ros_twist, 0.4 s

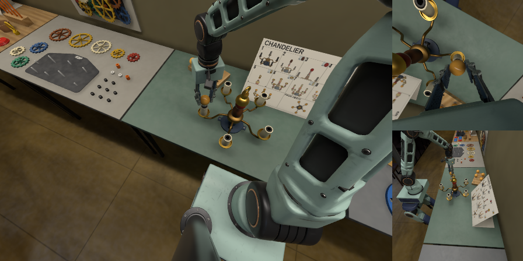R 347 289 191, 0 0 -100, -64 77 0, 42. Base. Camera -24 161 683, 40 18 -90, 42 -91 0

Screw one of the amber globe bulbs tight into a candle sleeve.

twist: {linear: {x: 0.001, y: 0.000, z: -0.002}, angular: {x: 0.00, y: 0.00, z: -0.24}}
gripper: {position: 0.037}
cmd_vel: {linear: {x: 0.000, y: 0.000}, angular: {z: 0.000}}
